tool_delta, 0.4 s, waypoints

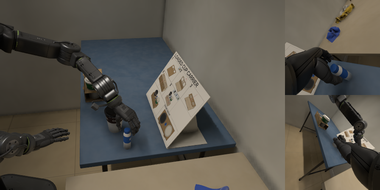R -317 673 595, 11 98 17, 52 -21 83, 25, tips 47 87 63, 23 120 81, 4 129 85, -15 122 81, -33 101 74. L -40 684 721, 9 99 -5, -86 10 50, 58, tips 13 -4 104, 17 -76 106, 4 -74 105, -10 -74 102, -23 -79 90. Base. Camera 1550, 2 57 82, 100 -4 0

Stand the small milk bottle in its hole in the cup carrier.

R500500500500500500501r499500500l499501498 L498502526500501500486t500493500i501507500m500508500r500508500l500508501 B500500500
